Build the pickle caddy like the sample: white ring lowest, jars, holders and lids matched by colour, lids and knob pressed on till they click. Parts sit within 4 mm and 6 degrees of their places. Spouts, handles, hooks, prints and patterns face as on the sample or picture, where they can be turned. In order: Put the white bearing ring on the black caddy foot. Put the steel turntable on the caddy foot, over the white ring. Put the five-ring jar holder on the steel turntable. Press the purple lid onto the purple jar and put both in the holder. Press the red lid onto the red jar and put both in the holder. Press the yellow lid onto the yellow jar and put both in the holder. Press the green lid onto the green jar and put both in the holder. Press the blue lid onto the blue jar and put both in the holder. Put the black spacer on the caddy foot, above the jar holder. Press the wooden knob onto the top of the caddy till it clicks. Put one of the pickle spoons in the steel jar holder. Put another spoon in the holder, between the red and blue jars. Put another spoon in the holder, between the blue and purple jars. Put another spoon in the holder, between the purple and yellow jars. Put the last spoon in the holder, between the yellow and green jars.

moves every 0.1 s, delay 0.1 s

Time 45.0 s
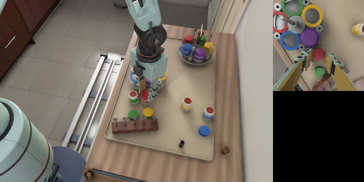C555 R515696389500600500566500425044e474502373

R500511500
R500507500
R500499499
R500491499
R499486500
R500487500
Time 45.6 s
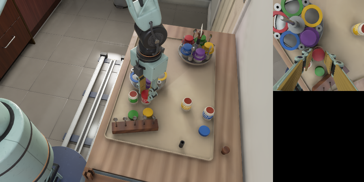C555 R515695389500600500566500425044e473501373

R500494500
hold
hold
hold
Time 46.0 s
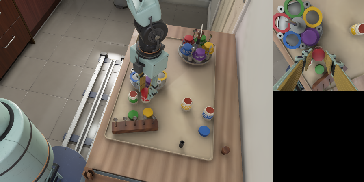C555 R515692389500600500566500425044e470499372

R500492500
R500484500
R500473500
R499468502500499500500
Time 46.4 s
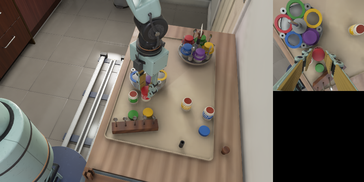C555 R515687389500600500566500425044e468497371

R492469507500497501500
R484477514499495500500
R479486522499490500500
R477491529500484500500
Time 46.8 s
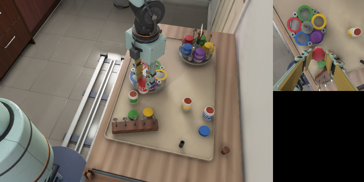C555 R511676393501600500570499429044e458489370

R480496532500481501500
R485498533501481502500
R491498534501481502500
R496499534501481501500
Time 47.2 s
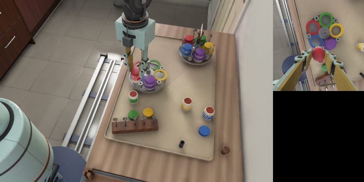C555 R503674406501600499587499450044e451487378

R500501535501481501500
R505502535502481500500
R510504536502483500500
R514505535502486500500
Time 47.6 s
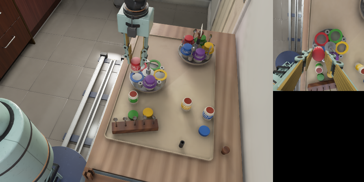C555 R504675421500600499597500476044e450490386

R514507527501492500500
R510508515501496500500
R504504506502499499500
hold
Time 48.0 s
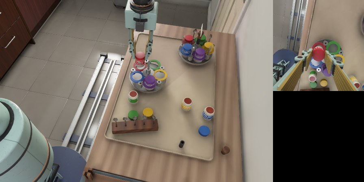C555 R508678431499600499599501487044e454495393

hold
hold
R500504500
R500508500
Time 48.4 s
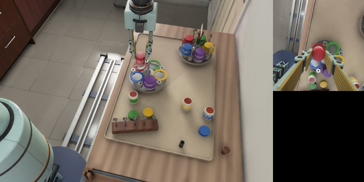C555 R508678431500600500599500487044e454495393

R500512500
R500512500
R500516500
R500519500
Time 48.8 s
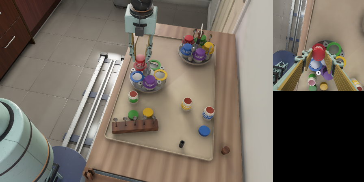C555 R508683431500600500599500487044e457498394

R500516500
R500510500
hold
R500501500
